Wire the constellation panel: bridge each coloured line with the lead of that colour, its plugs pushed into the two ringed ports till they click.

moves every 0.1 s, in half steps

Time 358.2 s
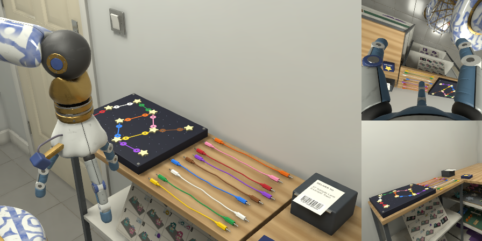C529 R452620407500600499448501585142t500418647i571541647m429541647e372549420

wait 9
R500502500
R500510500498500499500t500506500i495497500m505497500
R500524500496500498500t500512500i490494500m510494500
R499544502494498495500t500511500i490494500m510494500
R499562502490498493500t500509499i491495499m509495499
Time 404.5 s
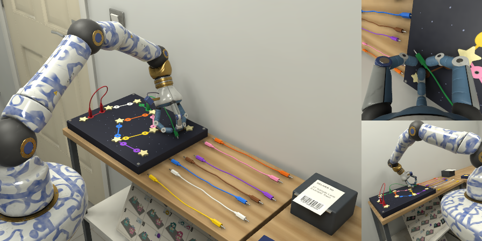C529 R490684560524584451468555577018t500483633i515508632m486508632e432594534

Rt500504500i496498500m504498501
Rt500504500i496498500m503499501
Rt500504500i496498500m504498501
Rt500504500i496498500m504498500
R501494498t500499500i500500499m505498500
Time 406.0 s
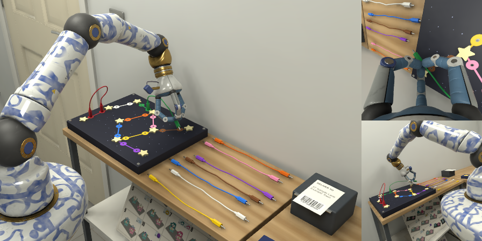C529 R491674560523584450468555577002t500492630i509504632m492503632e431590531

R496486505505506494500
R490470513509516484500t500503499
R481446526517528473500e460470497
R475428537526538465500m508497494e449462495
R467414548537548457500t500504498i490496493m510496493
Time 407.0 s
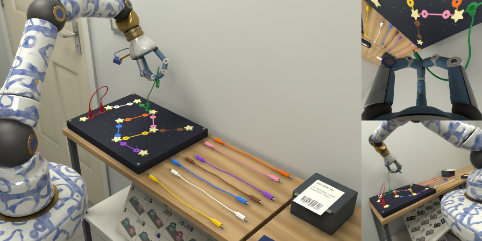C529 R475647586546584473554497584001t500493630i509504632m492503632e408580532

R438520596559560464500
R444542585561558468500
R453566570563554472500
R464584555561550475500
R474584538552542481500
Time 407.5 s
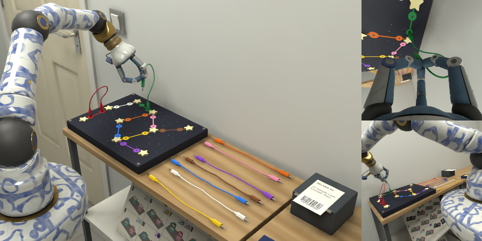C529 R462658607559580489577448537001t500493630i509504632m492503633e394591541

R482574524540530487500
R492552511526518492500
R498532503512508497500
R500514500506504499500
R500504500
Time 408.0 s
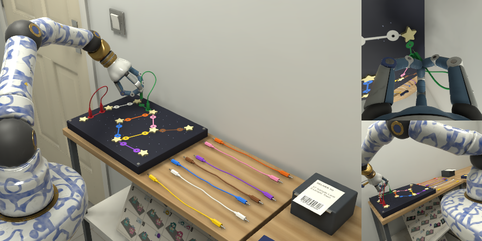C529 R459672612565576497576435506001t500493630i509504632m492503633e388597544

hold
hold
hold
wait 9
R502504501
R500510503499500502500
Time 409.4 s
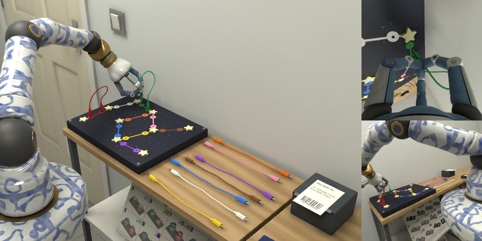C529 R459673612565576497576435505001t500493630i509504632m492503633e388597544

R500512503
R500512500
R501512498
R501510498
R501508498
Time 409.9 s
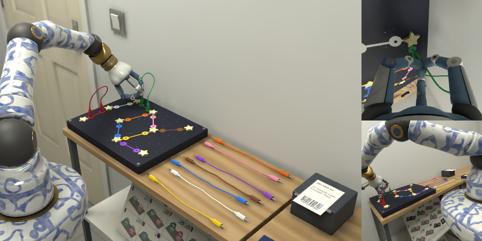C529 R459676612565576496576436505001t500493630i509504632m492503633e388599545

R500508500
hold
hold
hold
R500508500500500513500
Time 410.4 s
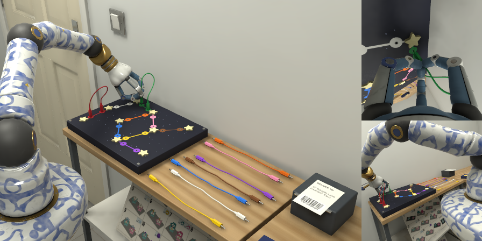C529 R459677612564577497577436505001t500493630i509504632m491503633e388599545

R500512500501500523500
R501516498501500528500
R500516500501500528500
R500520500500500520500
R501524498
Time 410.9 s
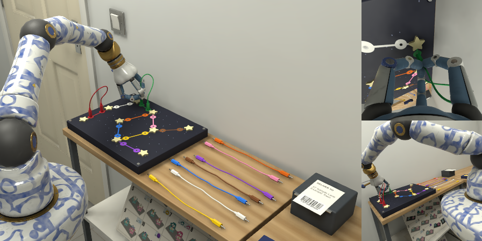C529 R459680612547588498588453505001t500493629i509505632m491504632e398596544

R501526498
R501524498
R501522498
R501516498
R501508498
R501502498
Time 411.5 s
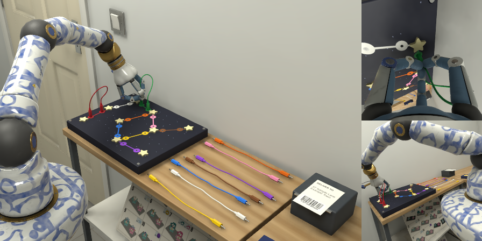C529 R459680612547588498588453505002t500494629i509505631m491504632e398597544

R501500498
R501498498
hold
R501500498
Rt500502500i491496495m509496494
Rt500502499i491496494
Rm510496493
R501500498t500497500i496499496m504500496
R501498498t500487504i507505499m493506499
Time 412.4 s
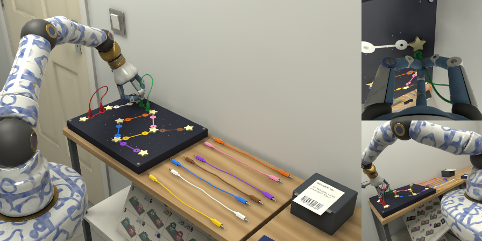C529 R459680612547588497588453505002t500492630i509504632m491503633e398596544

R498494499t500481504i514510500m486510500
R493486500t500483503i515511501m484511501
R484472498t500490500i511507501m489507501
R478458499i505503501
R478434499t500499499
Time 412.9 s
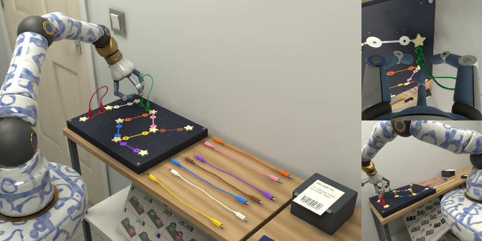C529 R456674612547588497588453505039t500472633i524514632m476514632e397593542

R486416499
R498402493504502501500
R511400486508506503500
R531418468515516506500
R551444451523524509500
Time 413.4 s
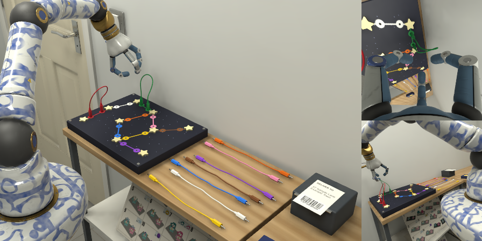C529 R457651608545589501589455497040t500472633i524514633m476514633e397581534

R571470435531532515500
R582488424536538519500
R588498418537540520500
R586500417538540523500
R585502419535540526500
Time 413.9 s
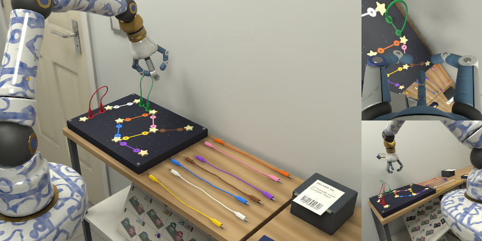C529 R477647589532593518587479455040t500472633i524514633m476514633e408566517

R587506420534540528500
R582520426532540531500
R575538429529540531500e562504474
R572558434528540533500e568516483
R569572437528542536500
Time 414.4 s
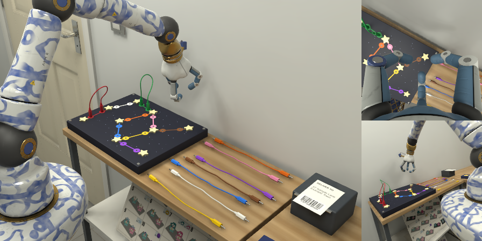C529 R496653571518592534567514427040t500472633i524514633m476514633e424564508

R567578437526540539500
R565580439523538540500
R563582442521538538500
R558580446520534537500
R546570455515528531500
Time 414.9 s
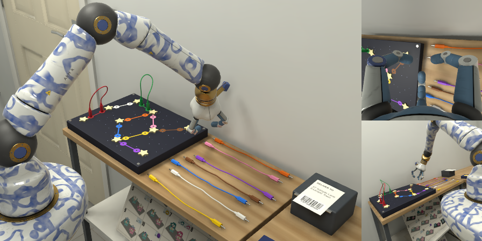C529 R514677554500585552522551417040t500472633i524514633m476514633e449578503

R535558466510520523500
R520542480506512515500
R510526490
R502510497502502501500
hold
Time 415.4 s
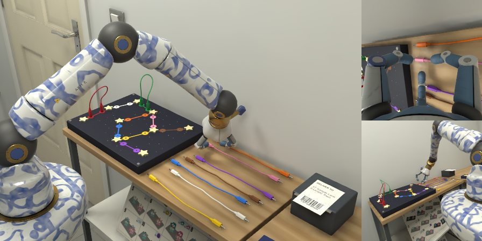C529 R519687549495582557507557418040t500472633i524514633m476514633e458586501

hold
R500500500
Rt500504500i497498500m502499500
R498504506t500506500i495497500m504497500
R498508513500498500500
R496512515t500504500i495497500m504497500
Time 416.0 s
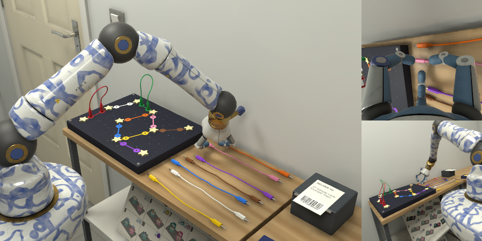C529 R519688550495582557507557418032t500477633i521512633m479512633e459587501

R497516510i495497500m504498500
R498518506t500502500i495497500m504498500
R499520504t500503500i495497500m505498500
R500514503t500504500i495497500m504498500
R499508502t500504500i495497500m504498500
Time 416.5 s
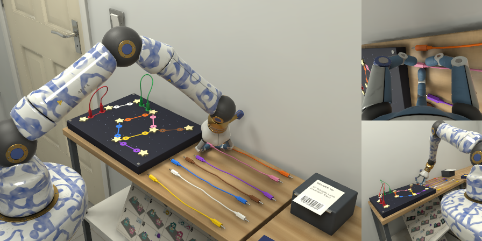C529 R519692552495582557508557418019t500481633i514508633m484509633e460590503

R500504500t500504500i495497500m504497500
R500504500t500504500i495497500m504498500
Rt500504500i495497500m505498500
Rt500505500i495497500m505498500
Rt500505500i499500499m500501500
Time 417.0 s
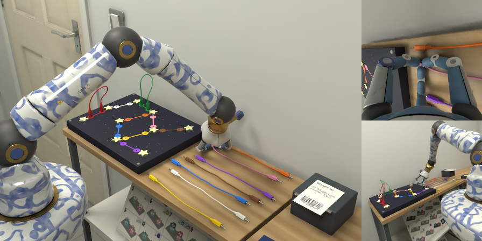C529 R519693552495582557508557418008t500487633i509504634m488506633e460590503

Rt500505500
R499496502t500501498i494498496m505499497
R500488500t500502497i492496495m508496495
R500478500t500501498
R500472500t500502499i492497496m509496495
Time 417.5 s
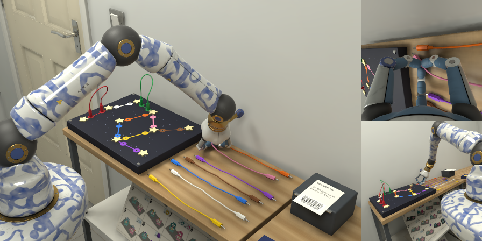C529 R519690552495582557507557418003t500490631i507503633m489505633e459589502

R500468500t500503498i492497494
R500468500t500504498i491497494m508497495
R500472500i490496493m509496494
R500480500t500504497i489496492m510496493
R500490500t500505497i488495491m511496493
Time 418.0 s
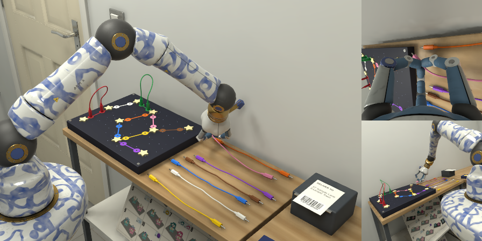C529 R519683552495582557508557418002t500491631i507502633m490504632e457585502

hold
Rt500506497i487494490m512495492
hold
R498496499498498499500t500506496
R493486502498494493500
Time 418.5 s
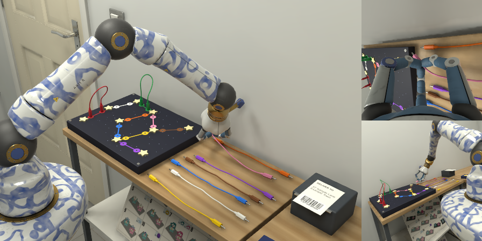C529 R518682552495582557508557418001t500492631i507502634m490504633e456584502

R485472504496488482500
R471452509491478468500
R459430512486468455500
R449414515481460446500
R445406514474456441500
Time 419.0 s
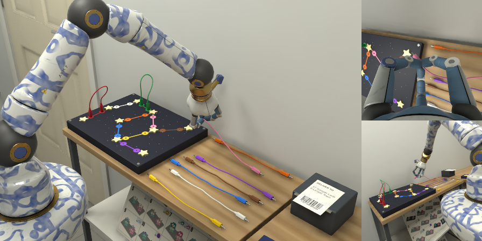C529 R511668554510587549544540419001t500492631i507502634m490504633e440569501

R441406516470452440500
R436414519466452442500
R427432521462452447500
R417450525457454451500
R409470532455456454500
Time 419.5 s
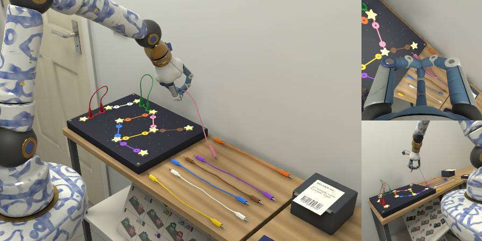C529 R493648559538587531582484445001t500492631i507502634m490504633e411555496

R407484541455458457500
R421492553456462462500e422510542
R435500567461468469500
R453510580468476476500
R468522583474482481500
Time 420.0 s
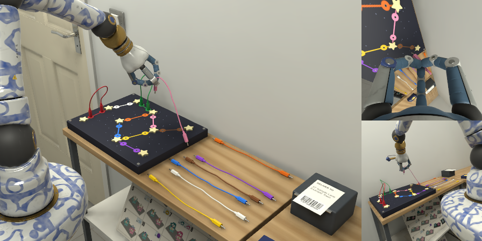C529 R474646574557581516582445486001t500492631i507502634m490504633e393559508

R479542572481488488500
R485558556488492493500
R491572538495494496500
R494578525
R496572515
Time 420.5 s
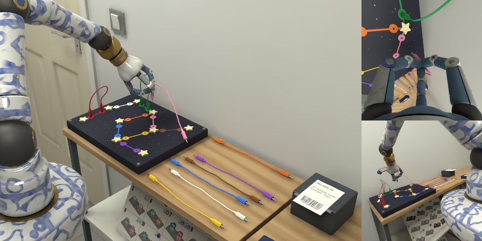C529 R471662588561578511579439499001t500492631i507502634m490504633e389572525

R498560509500500500500
R498542503
R499524502
R500510500
hold
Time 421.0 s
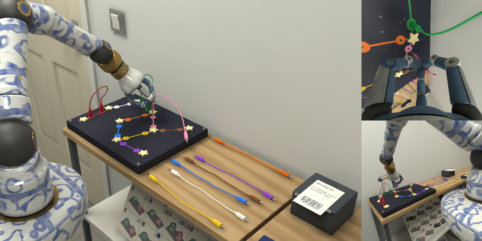C529 R470672590561578511579439499001t500492631i507502634m490504633e389577531

hold
hold
hold
hold
hold
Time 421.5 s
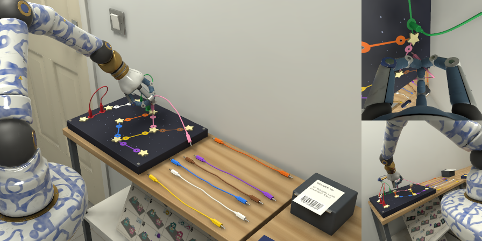C529 R470672590561578511579439499001t500492631i507502634m490504633e389577531

hold
hold
hold
hold
hold
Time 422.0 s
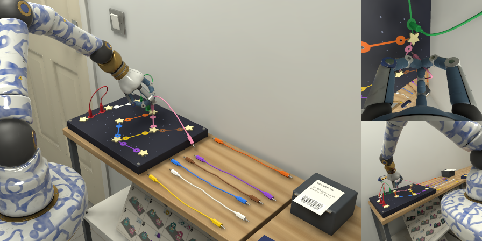C529 R470672590561578511579439499001t500492631i507502634m490504633e389577531

R500500500
R497506500500500497500
R497510500
R500512500
R503512500
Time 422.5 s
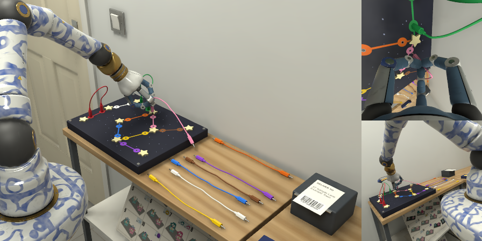C529 R470674590562578511578438499001t500492631i507502634m490504633e387579532

R500512500
R500510500
R500508500
R500508500
hold
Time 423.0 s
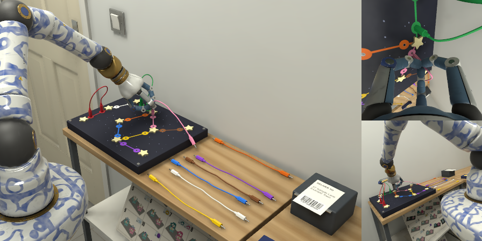C529 R470677590562578511578438499001t500492631i507503634m490504633e387581533

hold
hold
hold
hold
hold
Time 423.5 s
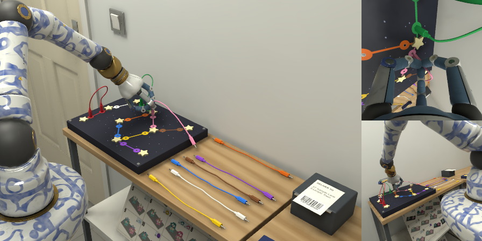C529 R470677590562578511578438499001t500492631i507503634m490504633e387581533

R501506498497500510500
R501510498494500521500
R503514500495500526500i486494490
R500514503497500525500
R497516500497500518500
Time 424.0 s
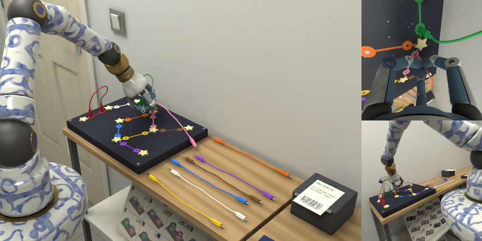C529 R470678590551586509586449500001t500492631i507503634m490504633e399577531

R498522499
R500526500i486493490
R500526500
R501518498
R501514498m513494492
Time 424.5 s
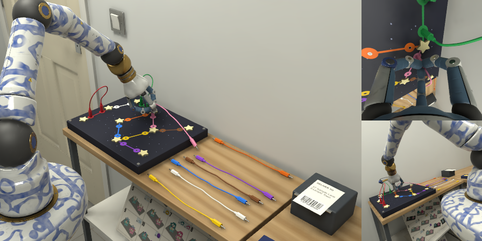C529 R470680590547588509588453501002t500493630i508504633m490504632e401578532

R501506498
R501498498
R501496498
R500496500
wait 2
R498496499t500504497i488495491m511497492
